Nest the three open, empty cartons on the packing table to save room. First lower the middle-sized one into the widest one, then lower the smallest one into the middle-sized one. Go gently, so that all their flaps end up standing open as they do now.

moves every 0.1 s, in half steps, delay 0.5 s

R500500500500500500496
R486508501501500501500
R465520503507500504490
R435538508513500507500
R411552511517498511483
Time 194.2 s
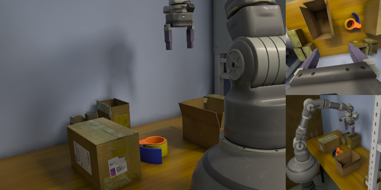C511 R536507502500600500414500450094e554430421

R394562511519498512500
R386564512520498513493
R386566512523498513500
R384566513525498515494
R384566513525498515500
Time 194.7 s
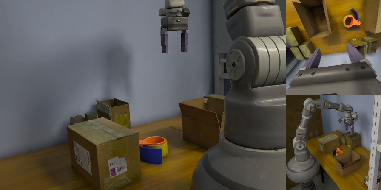C511 R527512503497600506414500449077e551430421

R383564512522498515493
R383564512522498515500
R384566513522498515494
R383566512523500513500
R384564513525500515493
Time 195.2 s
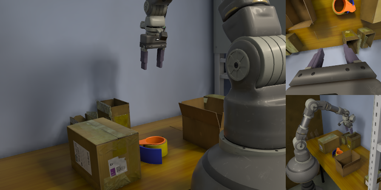C511 R500528506486596523415500448057e544433425

R386562512525498515500
R389562512523498513497
R401554510519498512500
R420544508516498509500
R449526505512500508500
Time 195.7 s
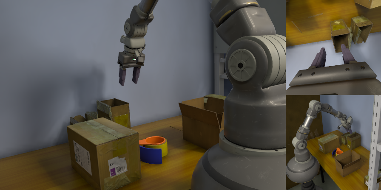C511 R477542508478590536415500448044e530440430

hold
R492502500
hold
hold
R501502501
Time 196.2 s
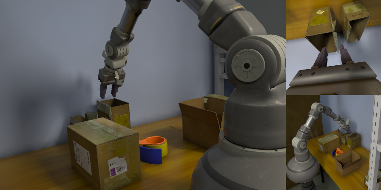C511 R457553510470583547415500447041e514450431

R499516507
R496534513500498500495
R491554519
R487564523500498500490
R484568523
R484564523500500500487
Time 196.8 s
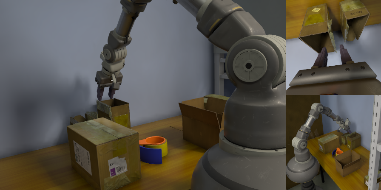C511 R456554511469582549415500447041e513451431

R487556520
R491544516
R495528509
hold
R500502500
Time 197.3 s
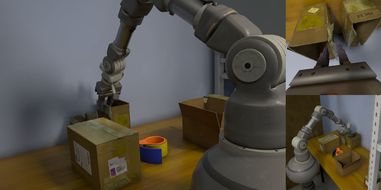C511 R453568516469582548416500446028e508461437

R500498500501500501472
hold
hold
hold
hold
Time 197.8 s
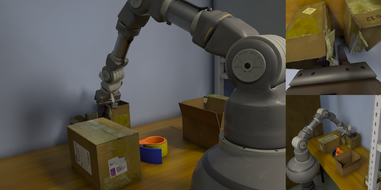C511 R452573518469582548416500446028e506467440

hold
hold
hold
R503474497504500493500
R508446494508500488500
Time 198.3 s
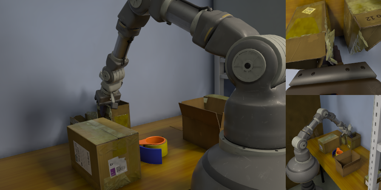C511 R452573518469582548416500446006e506466440

R522414485509500484500
R542402481509502484500
R568404479507502487500
R590412476
R604420473
R609422473
R611424471499502499500
R611424471
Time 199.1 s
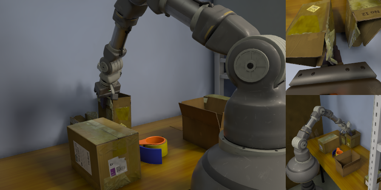C511 R458557515477581553416511447006e506455429

R612426473
R612428473500502500500
R615436470
R619444468
R625458465499502499500
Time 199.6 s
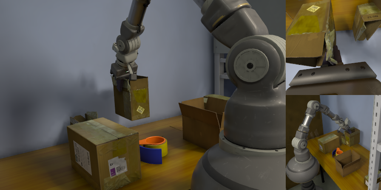C511 R481540509478581554416512447006e525438421

R627468465
R630482465
R632492463
R632500463499502499500
R632502463
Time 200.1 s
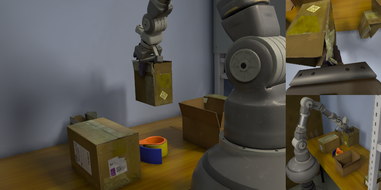C511 R506527503478581555415512448006e547427410

R630502462
R625502465500502500500
R604502470
R580502478
R548502487
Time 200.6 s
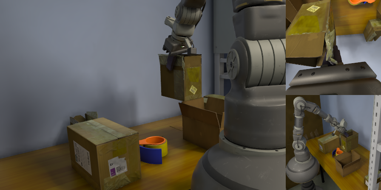C511 R531525496479581554415512449006e561423400

R522500493
hold
R501500499
hold
hold
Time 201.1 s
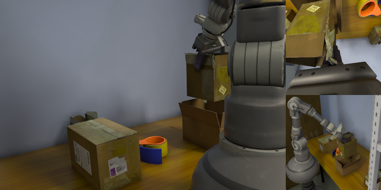C511 R555525489479581555414512450006e562422393

R500524500
R500550500
R501574501
R501578501e534516569
R500582497e523520575
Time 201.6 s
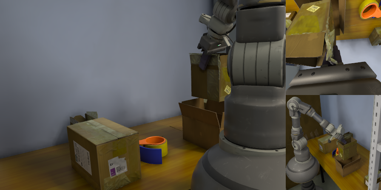C511 R556525489480581555414512450006e562422393

R497592497e500526592
R499604499e478534610
R503610500e453546622
R504610501e429558625
R506592500501500496500e424560606
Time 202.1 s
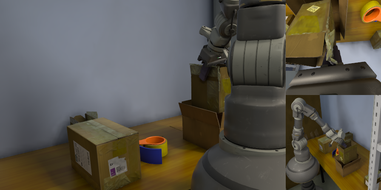C511 R556539489479581554414512450006e569424406

R503574500e430556585
R503556500e442548563
R500548500501502499510e448546553
R500532500e460532534
Re472518518
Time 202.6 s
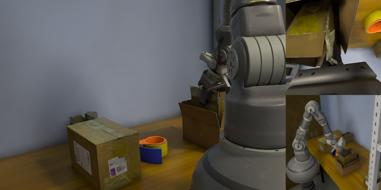C511 R556562489479581554414512450006e559435431

R499502499
hold
hold
hold
R499474499e489484474
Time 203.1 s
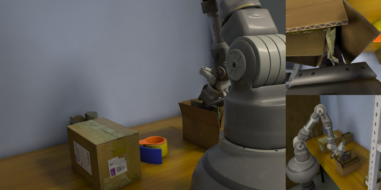C511 R556572489481581555414513450016e549443441

R494446497e482464446
R490410493e493436404
R483394492
R460396496500498503500
R433414498
R404450504
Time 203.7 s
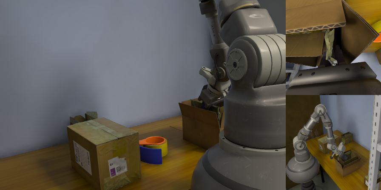C511 R556570489481581555414513450016e547441438

R383482506497498503503
R372504510
R369512510496498504500e422518502
R369512510499498504500e409522498
R370512508499498504500e414524496
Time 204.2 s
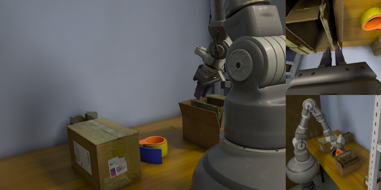C511 R546549488479581555415512450016e549428415

R370512508499498504500e421526495
R370512508499498504500e428528496
R370512508499498504500e433528498
R370512508499498504503e443528502
R370510508499498504500e449530508
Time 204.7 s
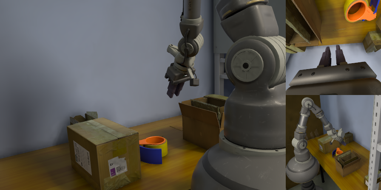C511 R520550490477582553415509449019e534431414

R370510508499498504504e454532512
R370510508499496504500e454534515
R372512510497496506500
R372512510
R372512510499498504500
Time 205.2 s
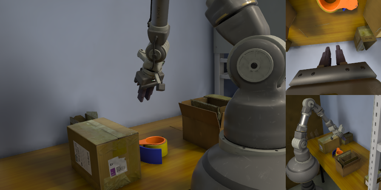C511 R491553492474582551415506447019e520437414

R372510510499498504500
R372510510497498506500
R373510511497498506503e471554544
R379510511e471556541
R398508510499498504500
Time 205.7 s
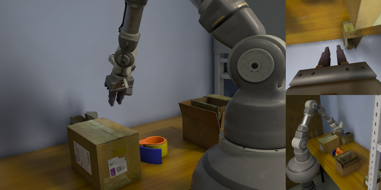C511 R463556494471582549416503446023e510445419

R425504507
R458502505
R482500502
hold
hold
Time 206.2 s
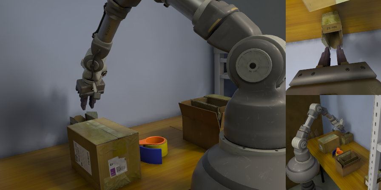C511 R435559495469583547417500445023e503457427

hold
hold
hold
R496516510500500503500
R491532519500500503496
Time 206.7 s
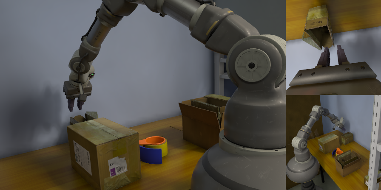C511 R427559496467582547417499444026e502460429

R487550526
R484554526499500501492
R487550520
R488542516
R493526510500500503500
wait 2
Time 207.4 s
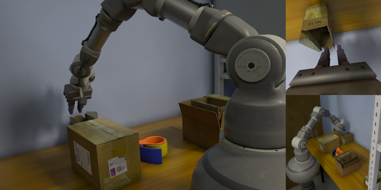C511 R426565499467582547417498445018e499467433

R501498499500500500481
hold
hold
hold
hold
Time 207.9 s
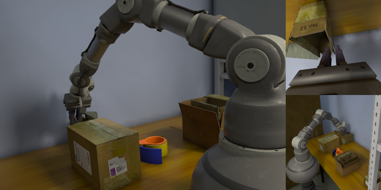C511 R424572502466582546417496445018e498472435

hold
hold
hold
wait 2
R507476504
R516450509e523468499
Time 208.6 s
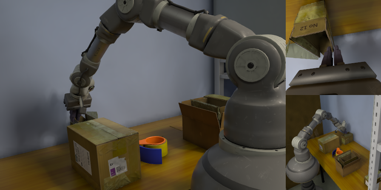C511 R424572502466582546417497445002e498472435

R525416512501500499500
R529396510
R532382510
R534376510500500497500
R540378510
R546380509501500496500
R564390507
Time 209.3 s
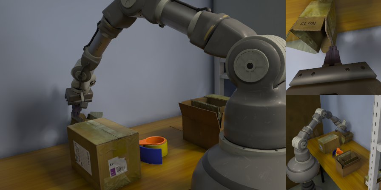C511 R427563503466582547417497445002e503464435

R582404505
R601424503e593438488
R613442501499502499500e596442485
R622462498e596450485
R626476496497502497500e596456482
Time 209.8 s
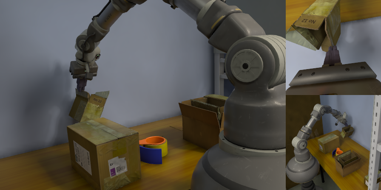C511 R435537505468582547417499445002e518450434

R630488495e598464485
R630492495497502497500e598470485
R631496493e601476485
R631496493497502497500e603480483
R631496493e607486481
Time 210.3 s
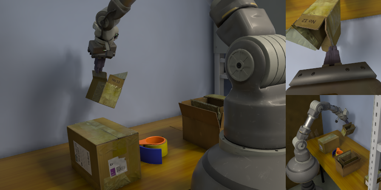C511 R461522506469582548416500445002e538437430

R630496495496502499500e610492481
R630494495e615500481
R630494495496502499500e621508481
R633494495e622514477
R631494496e625522476
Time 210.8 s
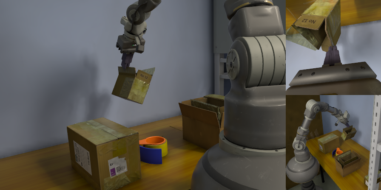C511 R486521505470583547416500446002e560432426

R631494496499502499500e628532474
R630494495e631542473
R630494495499502499500e633554470
R631494496497502500500e626560464
R631494496e623570461
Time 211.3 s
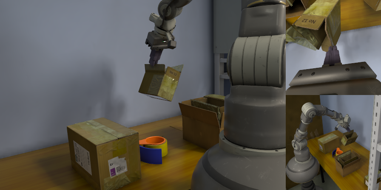C511 R514520504472584546415500447002e585433421

R630494495497502500500e620582461
R629494493499502499500e610584460
R622494495499502499500e596584461
R603496497499502499500e576576467
R579496497499502499500e553558475
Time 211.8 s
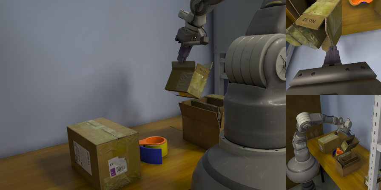C511 R543519503473585545414500448002e613444414

R547498499
hold
R506500500
hold
hold
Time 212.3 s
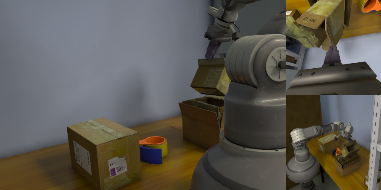C511 R570517502474586545414500449002e633461406

R509516505
R514530508
R506536503501500499500
R486528492503500497500
R465518479504500493500
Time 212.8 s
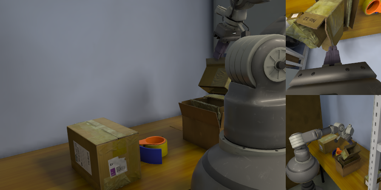C511 R572517501474586544414500449002e634462405

R454510474504500493500
R449510470504500493500
R449512470504498493500
R451518471504498490500
R452522472504498490500
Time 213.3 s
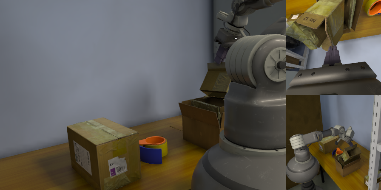C511 R572523502475586545414502450002e634462406

R458524475505498488500
R464522477507500490500
R474516487505500494500
R483510495504500498500
R494508495507500504500
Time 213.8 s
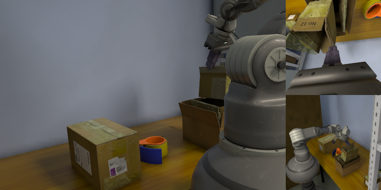C511 R562526495481585548414509449002e627453406

R498508487510500507500e499492480
R492508479509500508500
R486504479503500506500
R485502486
hold
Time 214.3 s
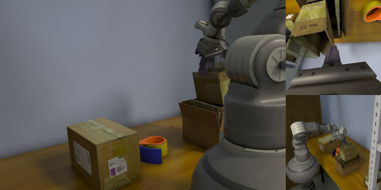C511 R555530492485584552415516450002e621448408

hold
hold
R506516503
R509532505501500499500
R512550508
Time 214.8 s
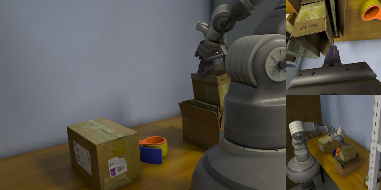C511 R554531489481581555414514450002e621447405

R510558507
R509566502499500501500e524544541
R507572501496500507500e537560542
R507578501492500512500e546574542
R506580503492500514500e544578538
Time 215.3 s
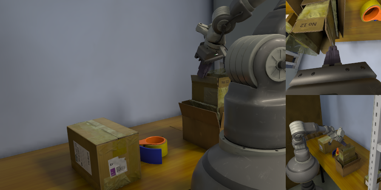C511 R554535489481581556415515450002e621448408

R504580501493500513500e542582534
R503576500495500509500e537580531
R503566500496500507500e531570526
R503554500496500507500e521556519
R506534503492500512500e514530505
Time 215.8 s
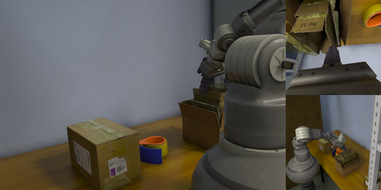C511 R556550490478582553414510450002e629461417

R507518504489500517510e507506493
R509504505491500516500e502494489
R509500505e500490492
hold
hold
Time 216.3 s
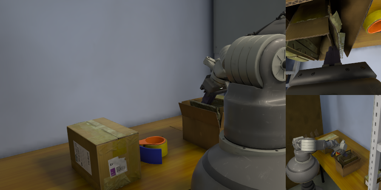C511 R557565491472582550414501449002e635475422

hold
hold
hold
R499480499501500496506
R499462499504500493513
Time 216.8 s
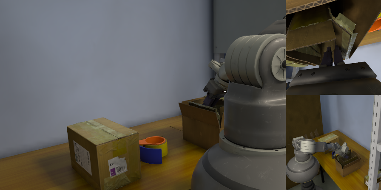C511 R558567492465582546414492450012e635474420

R493446496507500490500e477448484
R486446492507500490500e477454487
R474462484504500493500e483474498
R465484482e492496512
R470514483e504526522
R483532492e512542525
R504530501500500500500e512532514
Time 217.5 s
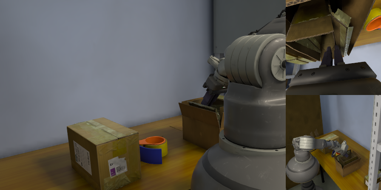C511 R558560491469582548414497450013e632466418

R520514510e507510498
R529500516
R529496516
R519496512
hold
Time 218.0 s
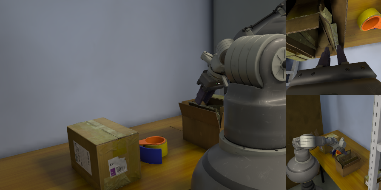C511 R553560488471582549414500450025e632470422

R504498501
hold
hold
R499482499
R497460497500500500513e481458480
